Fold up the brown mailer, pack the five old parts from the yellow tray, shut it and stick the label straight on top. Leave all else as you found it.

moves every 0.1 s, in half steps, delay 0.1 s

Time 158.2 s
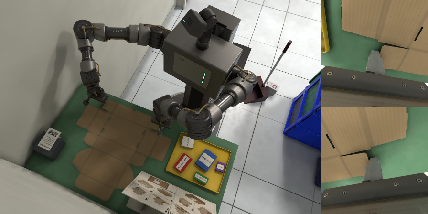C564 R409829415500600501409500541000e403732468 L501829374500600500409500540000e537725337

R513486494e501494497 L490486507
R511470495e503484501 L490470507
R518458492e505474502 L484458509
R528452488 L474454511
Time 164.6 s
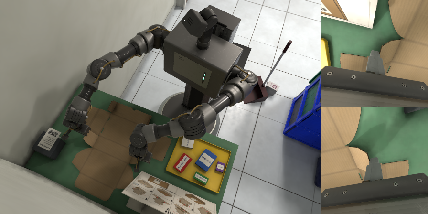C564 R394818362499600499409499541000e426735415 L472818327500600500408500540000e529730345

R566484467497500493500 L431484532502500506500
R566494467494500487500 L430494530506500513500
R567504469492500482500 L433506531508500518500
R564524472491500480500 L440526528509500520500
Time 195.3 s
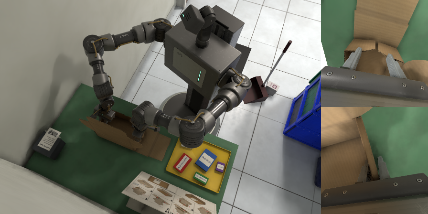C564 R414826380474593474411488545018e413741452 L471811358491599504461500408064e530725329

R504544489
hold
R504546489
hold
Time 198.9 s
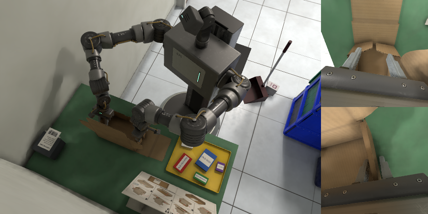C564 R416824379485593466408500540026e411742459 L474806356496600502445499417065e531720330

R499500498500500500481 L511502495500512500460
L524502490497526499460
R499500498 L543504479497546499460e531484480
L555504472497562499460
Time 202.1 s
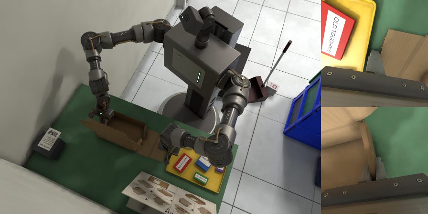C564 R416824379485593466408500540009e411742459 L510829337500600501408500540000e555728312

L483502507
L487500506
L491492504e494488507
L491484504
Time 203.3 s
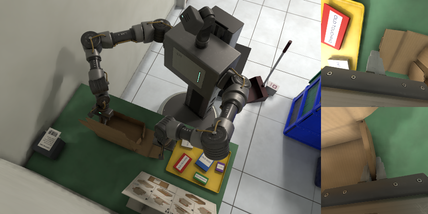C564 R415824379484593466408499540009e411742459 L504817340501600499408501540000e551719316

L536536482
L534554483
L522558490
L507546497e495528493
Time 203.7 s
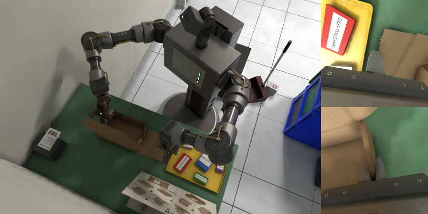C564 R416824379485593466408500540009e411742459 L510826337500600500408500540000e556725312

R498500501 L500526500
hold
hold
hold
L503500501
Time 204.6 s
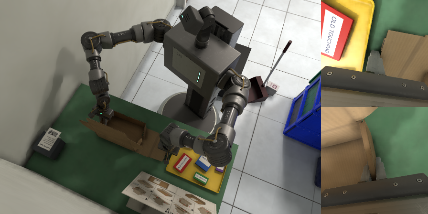C564 R416824379485593465408500540009e411742459 L509829338500600500408500540000e554727312

L485472506500500504500
L478454510502500519500
L471444515504500533500
L457446521505502541500
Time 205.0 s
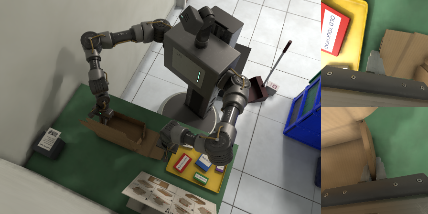C564 R415824379485593466408500540009e411742459 L506821339489599500409490540000e559723311

L446458526505504541500
L437482530504504533500e507508495
L438508529502502525500
L460536519500502515500
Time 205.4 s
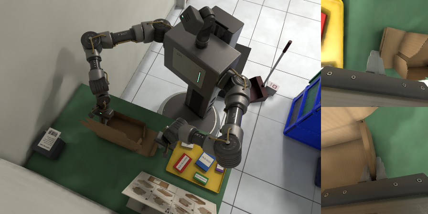C564 R415824379485593466408500540009e411742459 L494817344467594502414469541000e562724310

L484546509495500509500
L493520503490500507500
L483480507486500508500
L473454514484502509500
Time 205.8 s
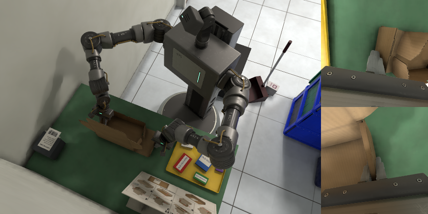C564 R415824379485593466408500540009e411742459 L491820345462592496416467543000e557727311

L466450517482500508500
L466456517483500507500
L469466514487500506500
L482480508
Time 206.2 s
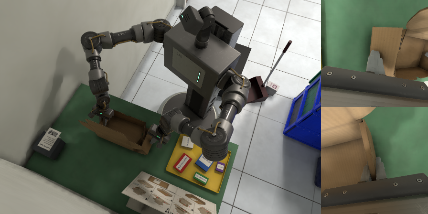C564 R415824379485593466408500539009e411742459 L485812348458590487418468547000e549719317

L493492503497500503500
hold
hold
hold
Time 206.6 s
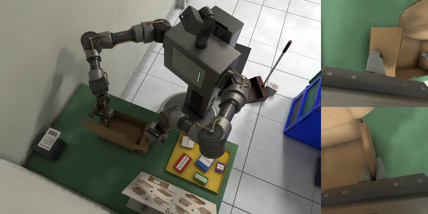C564 R415824379485593466408500540009e411742459 L484811349456589485418468548000e548719318

L509504496502502504540
L515508495501504508540
L501506502505506517540e534524472
L475498513510510522540
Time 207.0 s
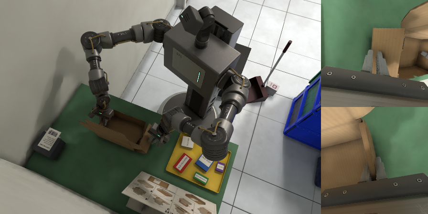C564 R415824379485593466408500539009e411742459 L485812348451586487421462549025e552721315

L454494524510510522535
L441494530507506517500
L432498534502502504500
L432500534496498491500
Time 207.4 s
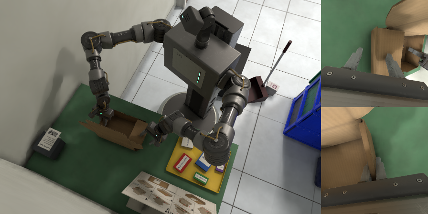C564 R416824379485593466408500539009e411742459 L475810353441581493428452550060e550726314

L441506530486490473500
L457514521477484458500e372452623
L472530512471478447500
L487542506468476446500
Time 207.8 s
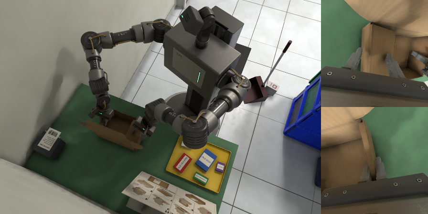C564 R416824379486593465408500539009e411742459 L465813357464591478415478547060e526719335

L498546501476480460500
L504540498486488478500
L507526497
hold
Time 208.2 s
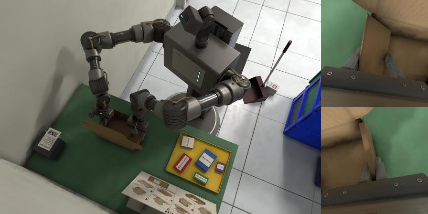C564 R416824379486593465408500539009e411742459 L465821358485593466408500540060e514724349

hold
L500500500
hold
L509502496498498496460
L526504489495494489490
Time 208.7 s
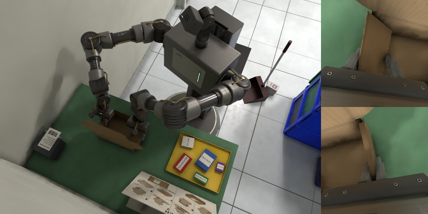C564 R416824378486593465408500539009e411742459 L465821358485593465408500540061e514724349

L535508485493492483460
L532510484492490482490
L519510489494492485465
L512508493496496491500
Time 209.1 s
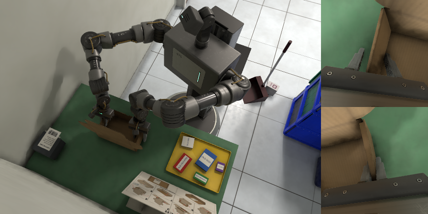C564 R416824378487593464408502539009e411742459 L470823356497592462407511535040e512726352

L508510494
L507514495
L507518495
L503520497
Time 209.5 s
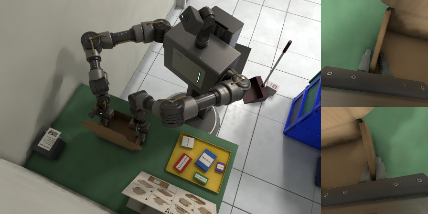C564 R416824379485593465408500540009e411742459 L471825355497592462407511534019e512727351

L501526497
L501532497
L501536497497500497496
L501538497
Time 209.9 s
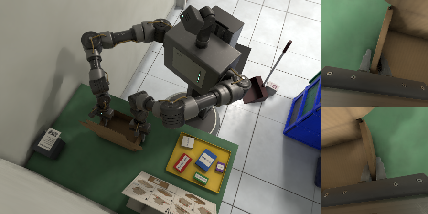C564 R416824379485593465408500540009e411742459 L471826356498593463407512534019e512729351

L500538496
L499540494
hold
hold
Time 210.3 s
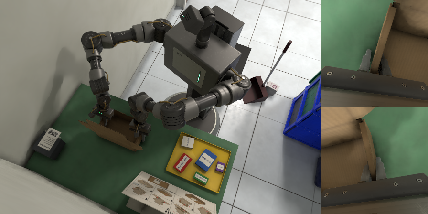C564 R416824379485593465408500540009e411742459 L471827356498594465407511534018e512729350

hold
L499534494488500498500
hold
hold
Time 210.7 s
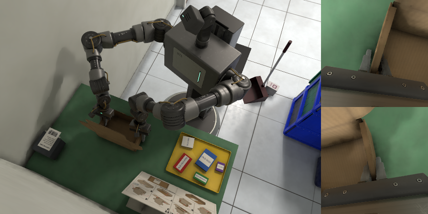C564 R416824379485593466408500540009e411742459 L471827356498594465407511534018e512729350

hold
hold
hold
L499532494488500498510
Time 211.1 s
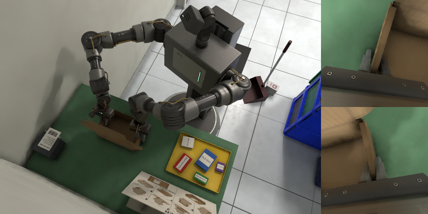C564 R416824379485593466408500540009e411742459 L471827356498594465407511534018e512729350

L499532494488500498506
hold
L497532493
L497530493
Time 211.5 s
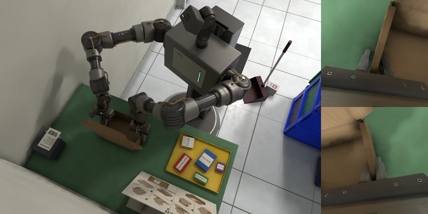C564 R416823379485593465408500540009e411742459 L471827356499594466407512535024e512730350

L497516493
L497500493e489492524
L497486493
R501500497 L500476491
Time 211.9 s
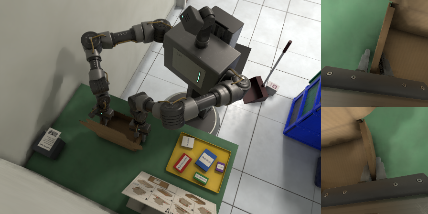C564 R416824378485593465408500540009e411742459 L471826355499593463407513534024e512728352

R513500490 L513480485
R528500475 L526490475e514476487
R545500459 L543498459e525466476
R556500449 L554500448
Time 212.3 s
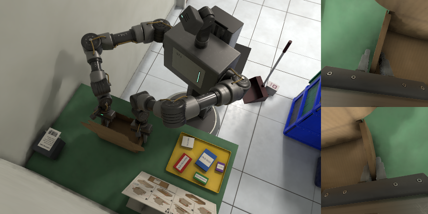C564 R421824374485593465408500540009e413742453 L476824351499592460407513534024e515723349

R559500446e530492433 L560500443
R561502445 L563502444
R561500445 L561500445
R561502445 L559500446
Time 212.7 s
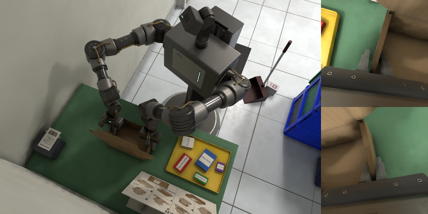C564 R433824363485593466408500540009e419741440 L488824340498592461407513534024e524720338

R560500443 L559500446
R559500446 L559500446
R551500456 L550500454
R539500465 L539500465
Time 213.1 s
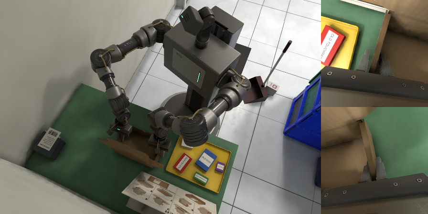C564 R445824353485593466408500540009e428742428 L500824329498592461407513534024e534719328

R521500482 L521500482
hold
hold
hold
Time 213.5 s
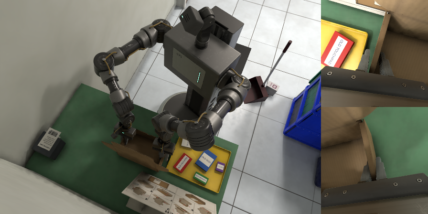C564 R447824350485593465408500540009e430742425 L503824327499592460407513534024e537719326

R500500500
hold
hold
R500500500 L500500500
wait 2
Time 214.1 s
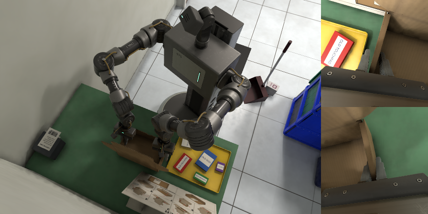C564 R447824350485593465408500540009e430742425 L503824327499592460407513534024e537719326

R502500499500500500521 L500500500500500500540
L500500500500500500540
L500500500500500500540
L500500500500500500540
L500500500500500500540
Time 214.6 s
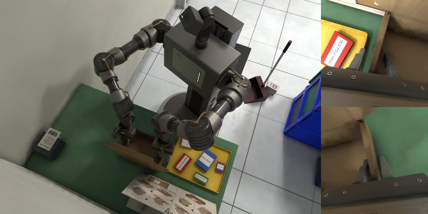C564 R448824350485593465408500540030e430742425 L503824327499592460407513534063e537719326

L500500500500500500527
hold
hold
R500488500 L501490502501502502500
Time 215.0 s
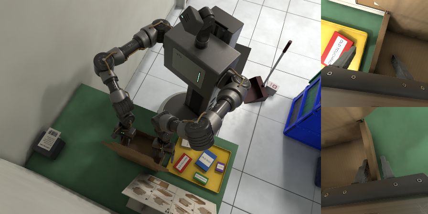C564 R448824350485593465408500540030e430742425 L503824327499592460407513534090e537719326

R501470502502500499500 L501470502504502505500
R502442504 L499442503507504510500
R502418504504500498500 L499418503510508513500
R495412519 L518418501516512513500
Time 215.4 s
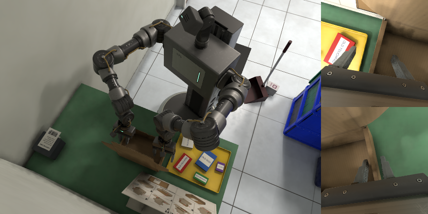C564 R448813351486593467408500539030e430735426 L502813327492593464407506537090e546711323

R482426543504500498500e486432539 L553438497522514510500
R467446569e471434565 L586468493528514505500
R455462587e460450583 L603494492533514501500
R457474586e457476582 L612512491536512493500
